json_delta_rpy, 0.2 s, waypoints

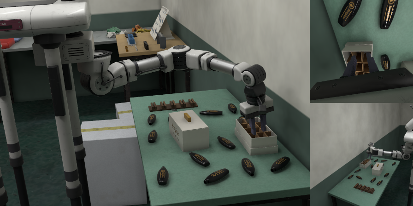R 818 -155 100, 15 13 -98, -98 -13 -16, 30. Base. Camera 305 -1492 708, 9 94 -33, 99 -12 -6

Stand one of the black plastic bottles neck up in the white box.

{"arm": {"position": {"x": -5.3, "y": -36.5, "z": -1.1}, "rotation": {"roll": -4.0, "pitch": -5.3, "yaw": 25.2}}, "base": {"forward": -0.1, "left": -0.1, "turn_left": 0.0}}
